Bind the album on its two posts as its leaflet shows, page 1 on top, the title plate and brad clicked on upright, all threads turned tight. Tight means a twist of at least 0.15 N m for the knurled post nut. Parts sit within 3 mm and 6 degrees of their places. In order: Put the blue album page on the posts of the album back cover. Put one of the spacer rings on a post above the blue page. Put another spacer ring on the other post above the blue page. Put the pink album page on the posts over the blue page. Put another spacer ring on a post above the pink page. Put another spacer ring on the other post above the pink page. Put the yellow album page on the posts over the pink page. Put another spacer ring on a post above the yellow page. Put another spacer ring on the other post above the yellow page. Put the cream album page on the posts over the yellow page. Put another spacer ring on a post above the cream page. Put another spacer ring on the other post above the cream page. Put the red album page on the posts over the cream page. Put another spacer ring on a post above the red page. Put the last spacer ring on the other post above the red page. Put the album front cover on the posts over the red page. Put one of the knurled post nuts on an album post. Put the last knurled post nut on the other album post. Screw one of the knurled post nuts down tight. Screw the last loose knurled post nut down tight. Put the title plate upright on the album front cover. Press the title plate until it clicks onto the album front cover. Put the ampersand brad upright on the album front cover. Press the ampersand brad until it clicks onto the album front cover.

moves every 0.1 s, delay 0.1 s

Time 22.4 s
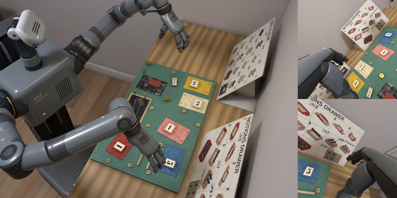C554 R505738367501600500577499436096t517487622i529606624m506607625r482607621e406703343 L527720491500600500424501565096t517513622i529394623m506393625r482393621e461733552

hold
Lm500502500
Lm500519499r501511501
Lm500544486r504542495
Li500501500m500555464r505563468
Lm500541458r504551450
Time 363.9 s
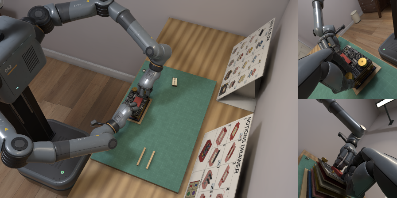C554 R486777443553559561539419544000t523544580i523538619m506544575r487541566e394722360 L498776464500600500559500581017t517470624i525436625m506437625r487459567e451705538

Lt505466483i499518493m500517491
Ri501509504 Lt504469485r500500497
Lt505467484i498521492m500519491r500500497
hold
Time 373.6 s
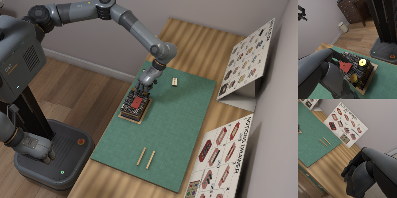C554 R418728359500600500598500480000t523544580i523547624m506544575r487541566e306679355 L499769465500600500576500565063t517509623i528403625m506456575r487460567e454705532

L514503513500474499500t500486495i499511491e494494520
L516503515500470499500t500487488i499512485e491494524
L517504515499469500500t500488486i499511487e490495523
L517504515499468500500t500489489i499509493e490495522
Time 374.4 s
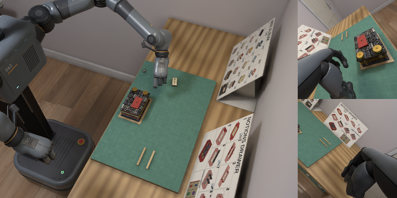C554 R418728359500600500598500480000t523544580i523547624m506544575r487541566e306679355 L513772476500600500502500600023t517481608i526426609m506456575r487460567e446700548

L517504515500468500500t500498500i500501500m500500499r500499500
L517504515500468499500t500496499i499505499m500500499r500500499
L517504514500468499500t500501501i500498501
L517504514500468499500i500498501m500500501r500500501e497487500
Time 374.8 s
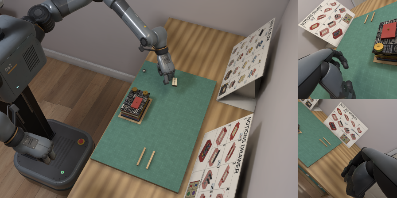C554 R418728359500600500598500480000t523544580i523547624m506544575r487541566e306679355 L521775484500600500449500586018t517478607i526431608m506456574r487460566e442696553

L517504514500468499500r500500501
L516504514500468499500
L516506514500468500500
L516510513500468500500
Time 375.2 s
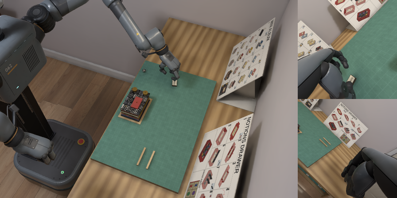C554 R418728359500600500598500480000t523544580i523547624m506544575r487541566e306679355 L528776489500600500418500557021t517479608i526428609m506456575r487460567e442692553

L515513512500468499500
L512515510500469499500
L509517508500470499500
L506518504500477499500
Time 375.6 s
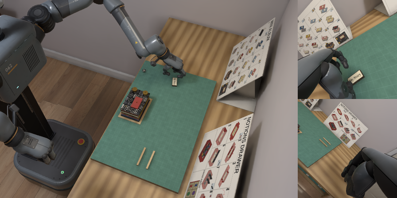C554 R418728359500600500598500480000t523544580i523547624m506544575r487541566e306679355 L535783495500600500400500506021t517480608i526428609m506456575r487460567e444697550

L503520502500486500500e508510488
L501515501500492500500e504505493
hold
hold
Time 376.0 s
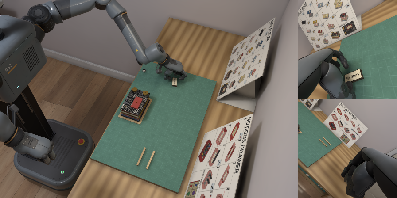C554 R418728359500600500598500480000t523544580i523547624m506544575r487541566e306678355 L536790496500600500401500486021t517480608i526428609m506456575r487460567e448702546

hold
L500504500
L501508499
L501510498500501500500
